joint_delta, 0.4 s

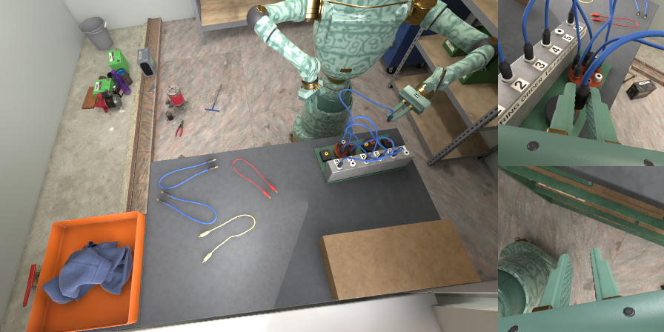R joints 123 46 -125 116 -103 60 0, 481 -180 93, 20 22 -95, 75 -66 0, 22. L joints 86 54 -78 108 -107 38 -8, 585 120 190, 54 -69 -47, -79 -62 1, 14. Torso joints 312. Base. Camera 1275 -303 1028, -44 -13 -89, -14 99 -7

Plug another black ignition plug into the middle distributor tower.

R500500500500500499500500 L506493512462588538445486 B500500500
